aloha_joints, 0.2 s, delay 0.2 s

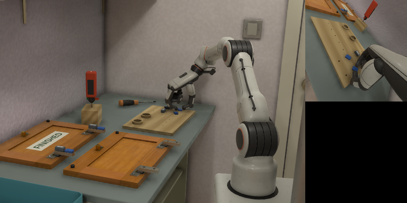R joints 76 41 65 9 95 -131, 342 -588 814, 0 0 -100, 95 30 0, 9, tips 24 44 155, 25 87 157, 9 62 105, -14 58 94, -30 56 84. Torso joints 317. Camera 274 1383 1391, 10 -96 -26, -99 -11 3
[1.328, 0.710, 1.137, 0.159, 1.659, -2.290, 0.06, 0.024, 0.044, 0.155, 0.025, 0.087, 0.157, 0.009, 0.062, 0.105, -0.014, 0.058, 0.094, -0.030, 0.056, 0.084, 0.317]

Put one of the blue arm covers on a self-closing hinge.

[1.328, 0.710, 1.136, 0.159, 1.660, -2.290, 0.00, 0.024, 0.050, 0.155, 0.025, 0.081, 0.157, 0.009, 0.061, 0.105, -0.014, 0.058, 0.093, -0.030, 0.055, 0.085, 0.317]
